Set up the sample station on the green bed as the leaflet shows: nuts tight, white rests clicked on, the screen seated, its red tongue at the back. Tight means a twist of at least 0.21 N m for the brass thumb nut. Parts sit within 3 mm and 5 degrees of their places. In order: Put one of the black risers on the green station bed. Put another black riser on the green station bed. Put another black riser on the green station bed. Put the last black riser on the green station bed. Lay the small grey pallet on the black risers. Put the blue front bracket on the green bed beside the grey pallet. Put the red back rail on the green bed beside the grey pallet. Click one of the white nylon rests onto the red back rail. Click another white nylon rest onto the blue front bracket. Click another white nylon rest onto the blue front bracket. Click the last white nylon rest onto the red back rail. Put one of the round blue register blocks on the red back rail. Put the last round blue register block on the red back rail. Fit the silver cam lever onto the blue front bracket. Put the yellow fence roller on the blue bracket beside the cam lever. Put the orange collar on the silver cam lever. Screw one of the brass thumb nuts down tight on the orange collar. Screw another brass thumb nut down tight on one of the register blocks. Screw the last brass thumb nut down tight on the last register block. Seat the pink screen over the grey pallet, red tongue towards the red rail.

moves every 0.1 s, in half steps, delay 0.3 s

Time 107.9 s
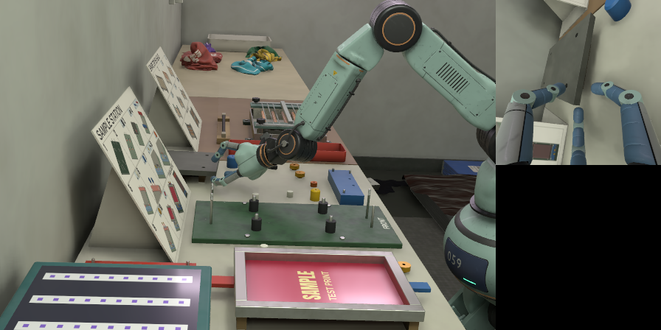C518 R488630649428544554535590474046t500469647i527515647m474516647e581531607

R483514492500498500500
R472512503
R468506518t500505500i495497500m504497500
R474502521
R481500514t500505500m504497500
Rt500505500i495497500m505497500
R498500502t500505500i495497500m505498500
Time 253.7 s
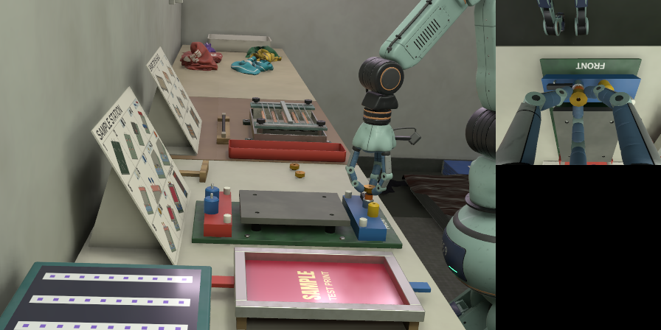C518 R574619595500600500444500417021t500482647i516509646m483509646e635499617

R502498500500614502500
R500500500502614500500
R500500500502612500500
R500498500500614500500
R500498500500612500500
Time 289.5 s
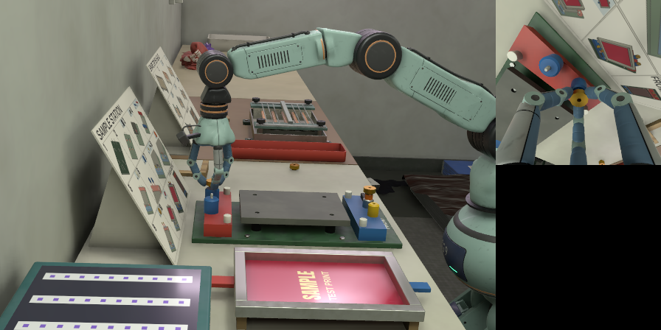C518 R486618593500600500482500598021t500483646i516511646m484510646e570547606

R498504500500612500500t500508496i488493494m513496495
R498504500500612500500t500503499i495498498m504498498
R498504502500604500500t500499500i500501500m499500500
R498504502500564500500t500497500i502502500m497501500
Rt500497500m497501500
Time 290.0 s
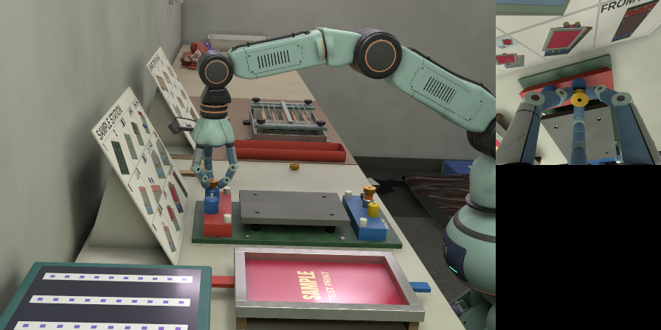C518 R485618593500600500576500565021t500483645i517511646m485510646e570546606

R500502500500504500500
hold
Rt500498500i501500500m499501500
R500500500500492500500m498500500
R500500500500452500500t500498500i501499500
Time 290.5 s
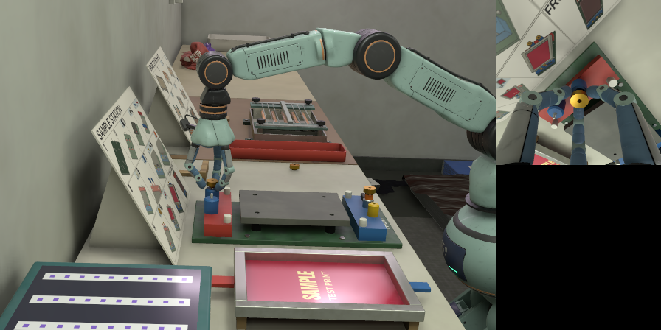C518 R485619593500600500595500530028t500479646i519513646m481512646e570547606

R500500500500410500500t500498501m499500500
R500498500500390500500i501500500
R500498500500386500500
R500500500500386500500
R502500500498386500500
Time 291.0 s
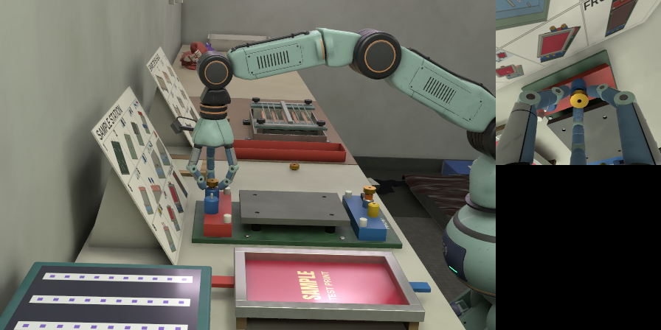C518 R485619593500600500573500569031t500477646i520512646m479512646e570547606

R502500500498386498500
R500498500500388500500
R498500500500386500500
R500500500500386500500
R500500500498386498500
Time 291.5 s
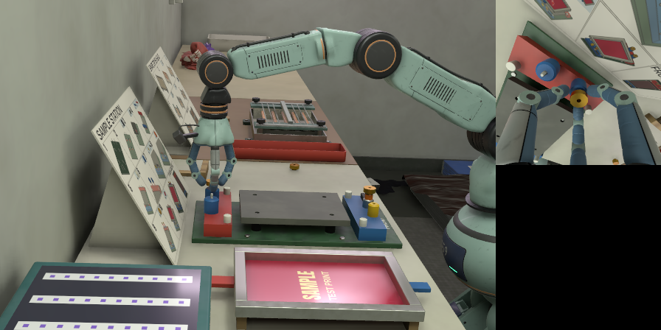C518 R485619593500600500475500597032t500476647i520512646m480512646e570546606

R500498500498388498500
R500500502500388500500
R500500500500388500500
R502500500498386500500
R500500500498386500500
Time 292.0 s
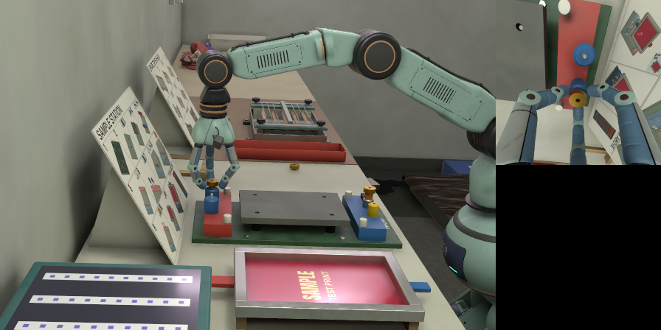C518 R485618593500600500403500525032t500476647i520512646m480512646e570547606

R500498500500386500500
R500498500500386500500
R500500500500386498500
R500500500500386498500
R500500500500386500500
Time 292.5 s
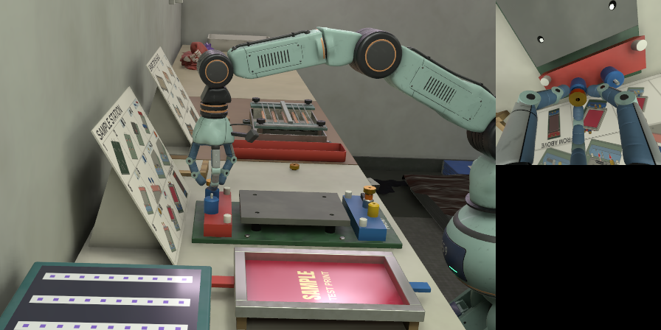C518 R485618593500600500424500435032t500476647i520512646m480512646e571546606

R500498500498386500500
R502498500498386500500
R500500500500388500500
R500500500500386500500
R500500500498388500500t500505500i497498500m504498500
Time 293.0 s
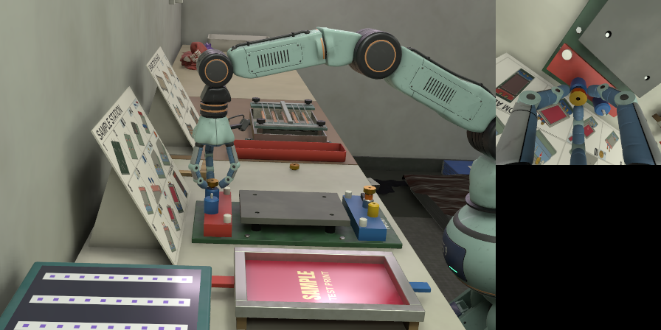C518 R485618593500600500531500405032t500476647i520512646m480512646e570546606

R500500500498386500500
R500498500500396500500t500505500i497498500m504498500
R500498500500434500500t500505500i497498500m504497500
R500500500500476500500t500501500i501500500m500499500
Rt500505497i494495497m506497497
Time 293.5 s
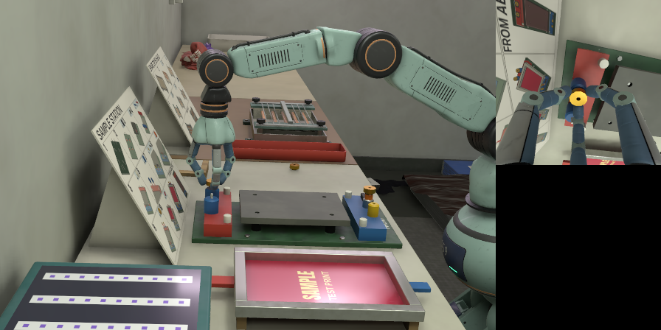C518 R485618593500600500598500480026t500480647i518511646m482511647e571546606

Rt500510495i488492494m512494494
R500500500500508500500i489492494
R500500500500548500500i490493495
R500500500500590500500m510494495
R500500500502610500500i489494495
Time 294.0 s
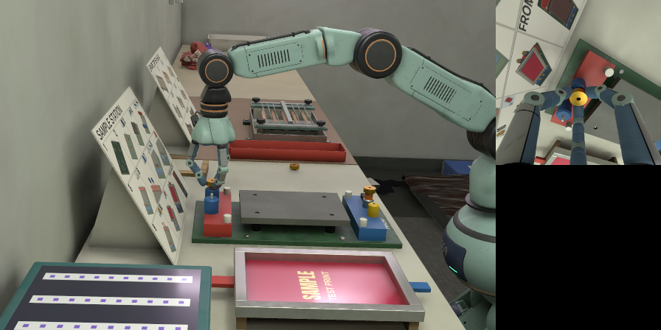C518 R485618593500600500600500499022t500481646i517511646m484509646e571546606

R500500500502614500500t500511495i487493493m511491493
R500500500502614500500t500512494i486492492m513490492
R502500500500614500500t500513494i485492492
R502500500500616500500
R502498500502612500500
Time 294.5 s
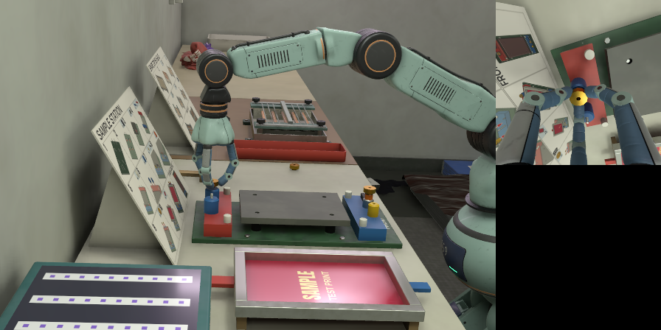C518 R485618593500600501572500430021t500481646i517510646m485510646e570546606

R500498500502612500500
R502500500502614500500
R502500500500616502500
R502498500500612502500
R502498500500614500500
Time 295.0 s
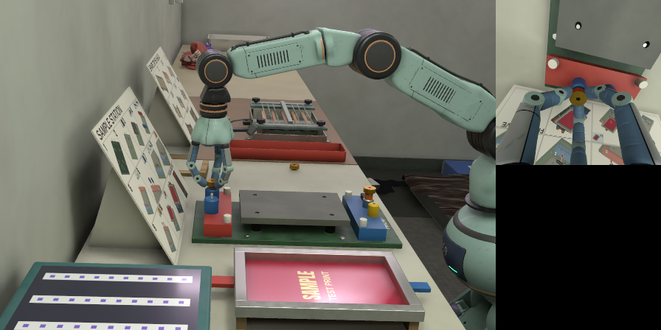C518 R485618593500600501463501407021t500481646i516510645m485510646e570547606

R500500500500612500500
R500500500502612500500
R502498498502614500500
R500500498500614500500
R500500500500612502500
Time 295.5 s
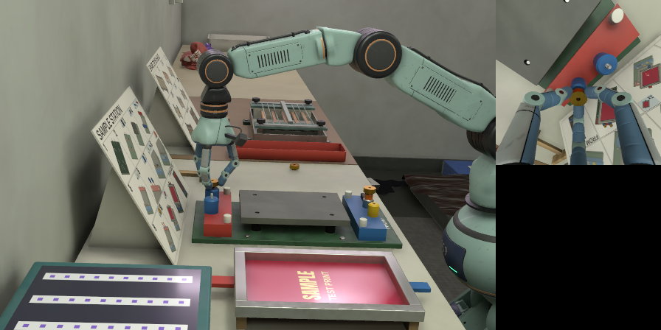C518 R485618594500600500401500487021t500482646i516510645m485510646e571546606

R500498500502614502500
R500500498502616500500
R500500498500616500500i486491493m513489492
R500500500500612502500
R500500500502614502500
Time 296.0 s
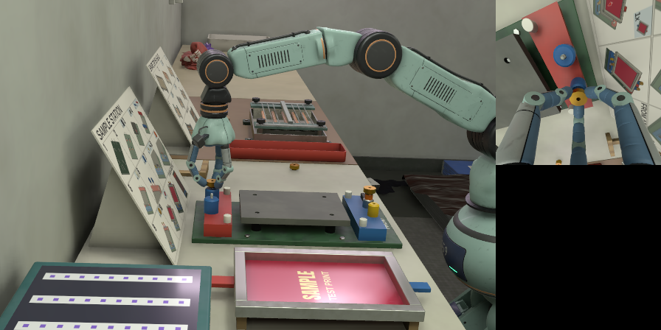C518 R485618593500600501441499581021t500482646i516510645m485510646e571546606

R500500500502614500500
R500500500500612500500
R500500500500612500500t500509496i489493495m510492495
R500500500502614500500t500503499i496498499m503497499
R500500500502606500500t500499500i501501500m499501500
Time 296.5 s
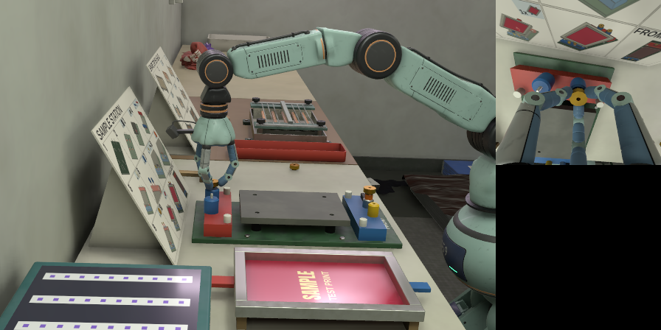C518 R485618593500600500542499591021t500482646i516510646m484510646e570546606

R500500500502566502500t500497500i503502500m497502500
R500500500500524500500
hold
Rt500498500i501500500
R500500500500492500500m498500500
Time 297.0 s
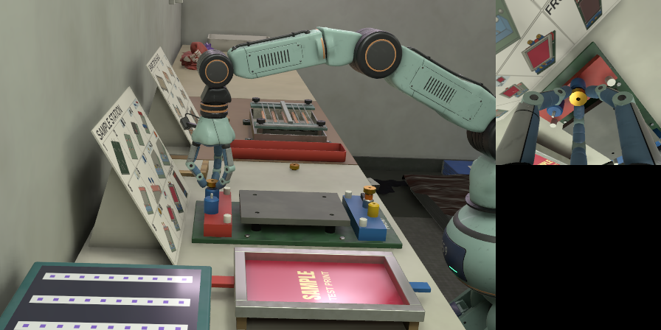C518 R485618593500600501595500530026t500479647i518511646m483511646e571546606

R500500500500452500500t500498500
R500500500500410500500
R500500500500390500500i501500500
R500500500498386500500
R500500500498386500500
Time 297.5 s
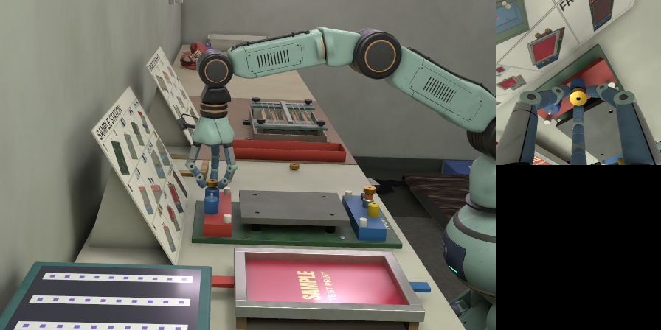C518 R485618593500600500585499552030t500477646i520511646m480512646e570546606

R500500500498388500500
R500500500500388500500
R500500500500386500500
R500500500498386498500
R500500500498386498500
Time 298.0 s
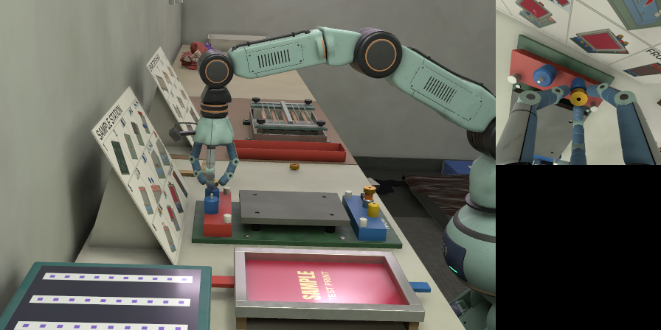C518 R485618593500600500496500600031t500476646i521511646m480512646e571546606

R500500500500386500500
R500500500500386500500
R500500500500386500500
R500500500498388498500
R500500500498388498500
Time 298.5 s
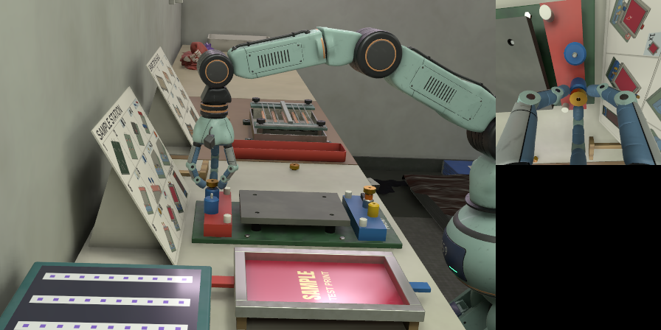C518 R485618593500600501410500544031t500476646i521511646m480512646e571546606

R500500500500388500500
R500500500500386500500
R500500500500386500500
R500500500500386500500
R500500500500386498500
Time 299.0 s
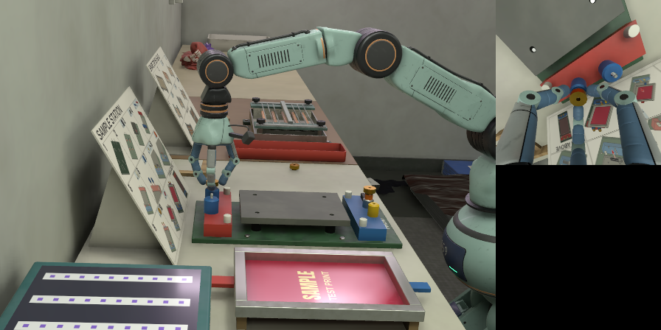C518 R485618593500600500412500453031t500476646i521511646m480512646e571546606

R500500500498388498500
R500500500498388500500
R500500500500386500500
R500500500500388500500
R500500500500388500500
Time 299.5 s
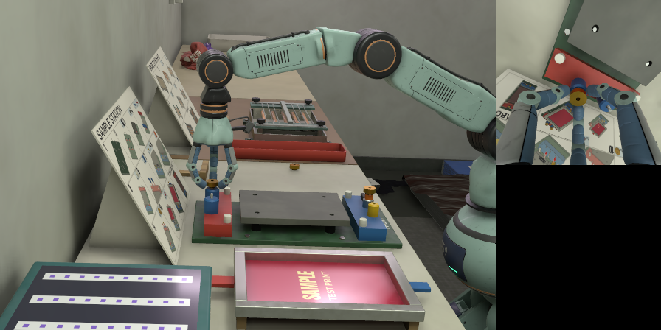C518 R485618593500600500510500401031t500476646i521511646m480512646e571546606

R500500502498386500500t500505500i497499500m504498500
R500500500498388500500
R500500500500392500500
R500500500500434500500t500502500i497498500m504498500
R500500500500476500500t500500499i497498501m499500500
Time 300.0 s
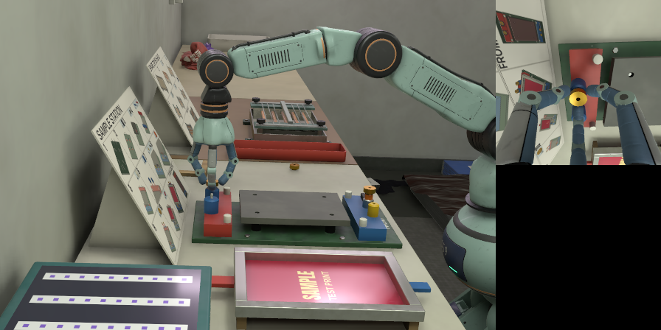C518 R485618594500600500592500461028t500478646i520511646m481511646e571546606

Rm500501500
Rt500504499i497498499m505498498
R500500500500508500500t500509497i492496495m511494495
R500500500500548500500t500511496i490494494m514493494
R500500500500590500500m512493494
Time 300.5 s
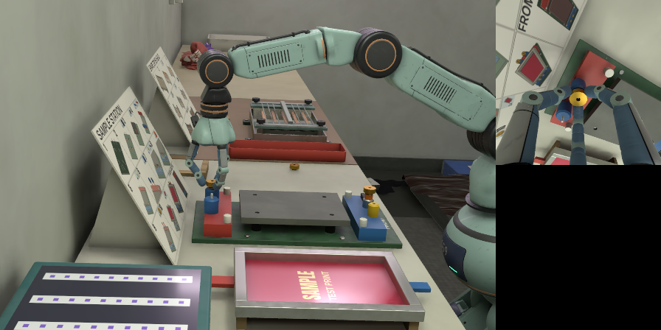C518 R485618594500600500600500500025t500479646i517510647m482510647e571546606

R500500500500610500500t500510496i489495494m512492494
R500500500502614500500t500511495i487495493m513490493
R500498500502614500500t500512495i485494492m514489492
R500498500500616500500i484493491m515489491
R502500500500612500500t500512494
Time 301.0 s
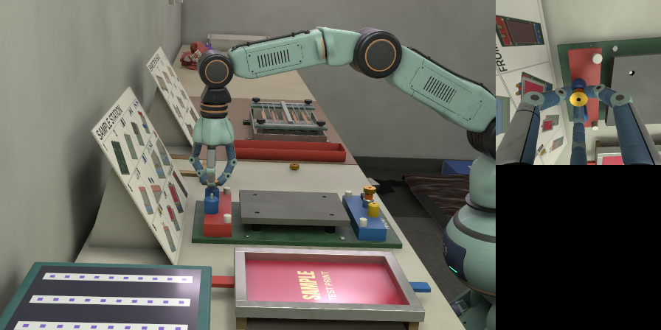C518 R485618594500600500579500439022t500481646i517509646m484510646e571546606

R500500500502614500500
R500498500502614500500
R500498500500612500500
R500498500500612500500
R500498500500616500500i484494492m514489492
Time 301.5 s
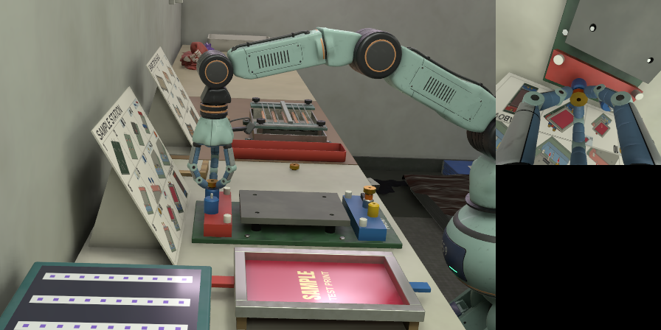C518 R485618594500600501484501401021t500481646i517509646m484510646e571546606

R500500500502614502500
R500498500502614502500
R500498500500614500500
R500500500500614500500
R500500500500614500500
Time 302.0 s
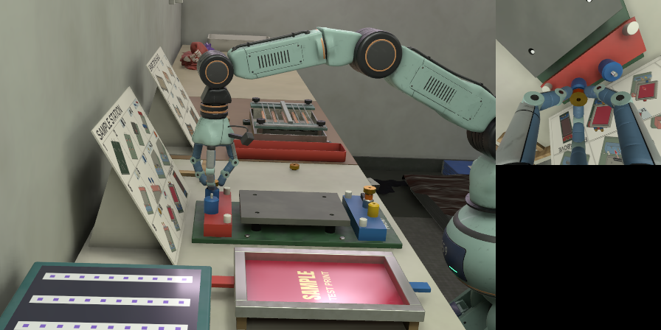C518 R485618594500600501406500466021t500481646i516509646m484509646e571546606

R500498500500612502500
R498498500500614502500
R500500500500614500500
R500500502500614500500t500512495i484495492m515488491
R500500502502612500500
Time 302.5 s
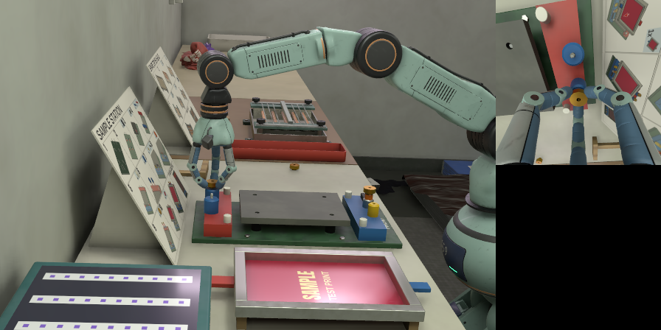C518 R485619593500600500419500558021t500481646i516509646m484509646e571546606

R500498500502612500500
R500500500502612500500
R500500500500614502500
R500500500500614502500t500509496i489494494m512493494
R500498502502614500500t500503499i496498498m504498498
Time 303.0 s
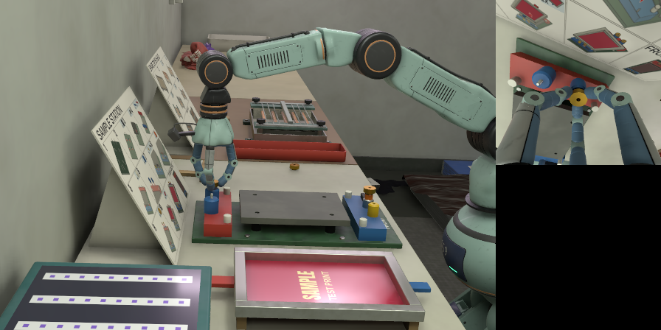C518 R485619593500600500521500598021t500481646i515510646m483508646e570546606

R500500500502608500500t500499500i501500500m499501500
R502500500500566500500t500497500i503502500m498501500
R502500500500524500500t500497500m498501500
hold
hold
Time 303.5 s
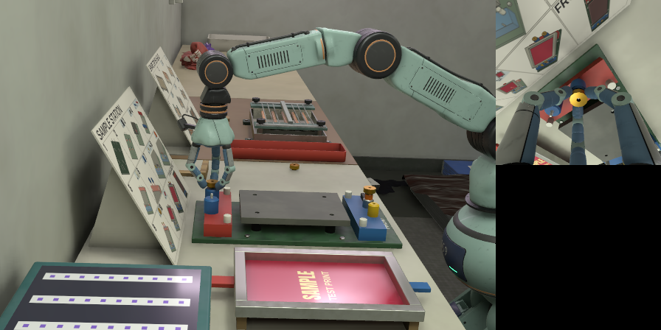C518 R485619594500600500592500540023t500480646i516510646m482509647e571546606

R500500500500452500500t500499500i501500500m499501500
R500500500500404500500i502500501m499501500
R500498500500386500500t500499500m499502500
R500498500498386500500
R500500500498386498500
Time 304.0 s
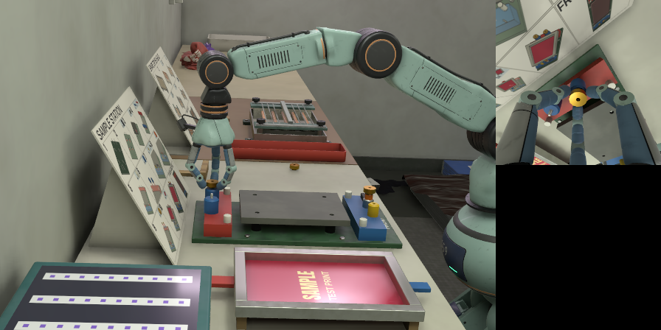C518 R485619594500600501586500552029t500477646i519512646m480510647e571546606

R500500500500386498500
R500500500500386500500
R500500500498388500500
R500500500498386500500
R500500500500386500500
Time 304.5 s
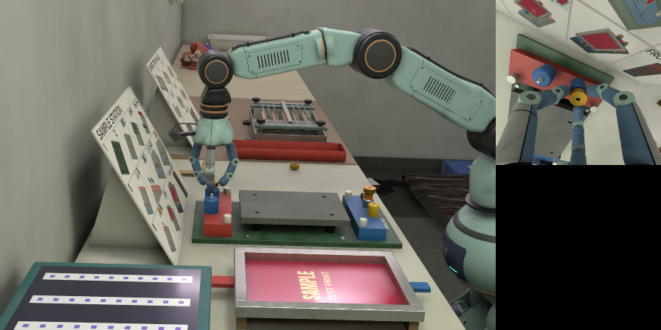C518 R485618593500600501496499600031t500477646i520512647m479512647e571546606

R500500500500386500500
R500500500500388498500
R500500500500388498500
R500500500498386500500
R500500500498386500500
